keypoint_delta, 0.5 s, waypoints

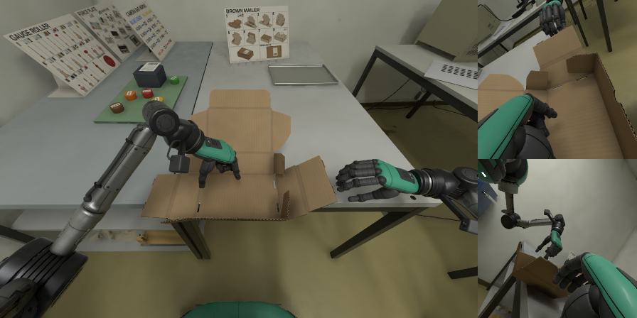R 279 395 234, -71 70 10, -69 -71 11, 52, tips 15 8 125, 21 74 125, 4 75 125, -13 75 122, -27 77 109. L -46 389 268, -5 100 -8, -95 -7 -32, 59, tips 15 5 124, 15 -94 127, 6 -43 75, -10 -40 66, -21 -39 60. Base. Head 0 34. Camera 1187, 0 75 66, 100 0 0

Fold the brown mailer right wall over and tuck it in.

R499501500494493501511512498t500514500i500499499m500499500r500500500l500500500 L507483474507497474486502529t499501500i500495498m500500500r500500500l500500500 B500500500
